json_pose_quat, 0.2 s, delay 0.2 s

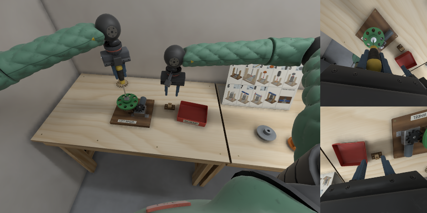R 630 -251 197, 0 0 -100, 41 91 0, 42. L 722 -24 299, -1 -1 -100, 9 -100 0, 29. Base. Head -18 49. Camera 139 -27 720, 62 -20 -76, -31 -95 0
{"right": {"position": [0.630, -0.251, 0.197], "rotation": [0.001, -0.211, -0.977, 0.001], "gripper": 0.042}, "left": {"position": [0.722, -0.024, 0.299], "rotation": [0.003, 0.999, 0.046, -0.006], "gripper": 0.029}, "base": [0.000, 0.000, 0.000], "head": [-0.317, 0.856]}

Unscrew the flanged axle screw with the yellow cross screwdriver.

{"left": {"position": [0.721, -0.023, 0.299], "rotation": [0.002, 0.918, -0.396, -0.009], "gripper": 0.000}, "head": [-0.314, 0.854]}
